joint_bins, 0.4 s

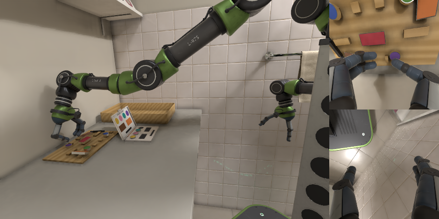R joints 4 -47 136 -1 -110 -4, 175 -226 738, 31 0 -95, 95 0 31, 126, tips 0 -75 146, 12 74 147, -12 74 147. L joints 42 49 44 -31 -87 -102, 548 690 835, 7 -12 -99, -50 86 -14, 29, tips 0 23 129, 12 -23 131, -12 -22 131. Torso joints 560. Base. Camera -248 741 1130, 81 -52 -26, -56 -83 -5

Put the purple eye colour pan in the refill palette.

128 128 128 128 128 128 255 128 128 128 128 128 128 128 128 128 129 129 120 128 134 131 59 128 128 128 128 128 128 128 128 128 128 128 128 128
